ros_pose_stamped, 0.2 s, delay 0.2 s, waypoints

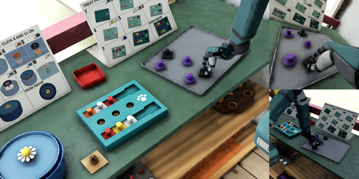R 549 -26 852, 15 27 -95, 88 -48 0, 13, tips 15 27 124, 16 66 126, 6 44 74. Camera -222 764 1785, 63 -36 -68, -57 -82 -9
pose: {position: {x: 0.5493, y: -0.0255, z: 0.8522}, orientation: {x: -0.850, y: -0.502, z: -0.134, w: 0.081}}
gripper: {position: 0.0129}
thumb: {thumb_x: 0.0151, thumb_y: 0.0273, thumb_z: 0.1241}
index: {index_x: 0.0156, index_y: 0.0664, index_z: 0.1255}
middle: {middle_x: 0.0061, middle_y: 0.0440, middle_z: 0.0741}

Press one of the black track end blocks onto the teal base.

pose: {position: {x: 0.5494, y: -0.0257, z: 0.8531}, orientation: {x: -0.853, y: -0.498, z: -0.134, w: 0.079}}
gripper: {position: 0.0042}
thumb: {thumb_x: 0.0152, thumb_y: 0.0324, thumb_z: 0.1242}
index: {index_x: 0.0156, index_y: 0.0574, index_z: 0.1257}
middle: {middle_x: 0.0061, middle_y: 0.0433, middle_z: 0.0733}
